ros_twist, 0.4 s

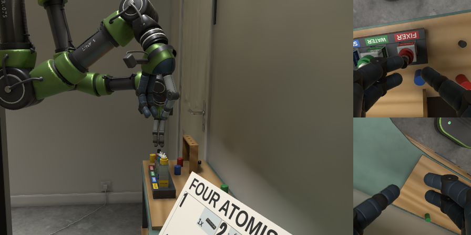R 421 -340 1139, 0 0 -100, -57 82 0, 28, tips 0 -23 145, 12 22 146, -12 22 147. L 475 96 961, -4 -7 -100, 25 96 -8, 20, tips 0 19 146, 12 -18 147, -12 -18 146. Base. Camera 346 -1087 1251, 16 97 -16, 99 -15 3

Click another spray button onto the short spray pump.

right_twist: {linear: {x: 0.000, y: 0.000, z: 0.000}, angular: {x: 0.00, y: 0.00, z: 0.00}}
right_gripper: {position: 0.028}
right_thumb: {thumb_x: 0.000, thumb_y: 0.000, thumb_z: 0.000}
right_index: {index_x: 0.000, index_y: 0.000, index_z: 0.000}
right_middle: {middle_x: 0.000, middle_y: 0.000, middle_z: 0.000}
left_twist: {linear: {x: 0.012, y: 0.186, z: -0.047}, angular: {x: 0.00, y: -0.03, z: 0.21}}
left_gripper: {position: 0.020}
left_thumb: {thumb_x: 0.000, thumb_y: 0.000, thumb_z: 0.000}
left_index: {index_x: 0.000, index_y: 0.000, index_z: 0.000}
left_middle: {middle_x: 0.000, middle_y: 0.000, middle_z: 0.000}
cmd_vel: {linear: {x: 0.000, y: 0.000}, angular: {z: 0.000}}
